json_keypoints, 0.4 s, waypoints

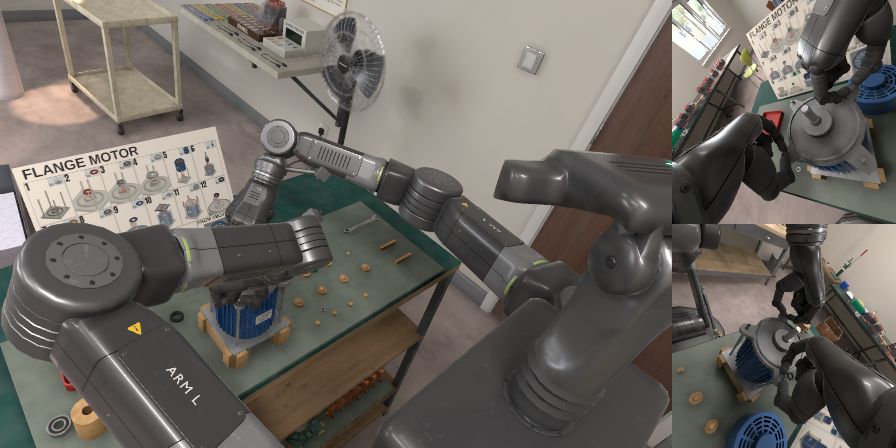R 534 -47 1045, 0 -1 -100, -45 89 -1, 1, tips 17 34 106, 22 56 108, 7 45 63, -10 43 56, -22 42 51. L 432 53 1044, 0 0 -100, -85 -52 0, 2, tips 18 -34 106, 20 -56 108, 7 -45 64, -10 -43 56, -22 -42 52. Base. Camera -4 337 1664, 52 -59 -62, -64 -75 17
{"right": {"points": [533.6, -46.4, 1164.6, 538.6, -56.7, 1044.7, 529.1, -37.8, 1044.6], "thumb": [16.9, 34.4, 106.3], "index": [22.2, 55.9, 108.3], "middle": [6.7, 45.2, 62.6], "ring": [-9.8, 42.8, 55.8], "little": [-21.6, 41.5, 50.8]}, "left": {"points": [432.1, 52.7, 1164.1, 422.9, 47.5, 1044.0, 441.6, 58.9, 1044.1], "thumb": [17.6, -33.8, 105.8], "index": [19.7, -56.2, 108.1], "middle": [6.6, -45.1, 63.5], "ring": [-10.2, -42.8, 56.3], "little": [-22.3, -41.7, 51.7]}, "base": [0.0, 0.0, 0.000]}

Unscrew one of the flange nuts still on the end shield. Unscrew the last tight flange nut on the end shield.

{"right": {"points": [535.2, -50.3, 1163.7, 529.9, -63.8, 1043.7, 539.6, -37.5, 1043.6], "thumb": [17.0, 31.8, 106.3], "index": [22.6, 62.9, 107.9], "middle": [6.7, 44.3, 65.6], "ring": [-9.8, 41.8, 57.8], "little": [-21.6, 40.5, 51.8]}, "left": {"points": [434.1, 50.6, 1163.7, 420.5, 55.2, 1043.7, 447.8, 47.8, 1043.6], "thumb": [17.7, -30.7, 106.3], "index": [19.8, -61.1, 108.0], "middle": [6.6, -44.7, 66.1], "ring": [-10.2, -42.8, 58.3], "little": [-22.1, -41.6, 52.1]}, "base": [0.0, -0.1, 0.000]}
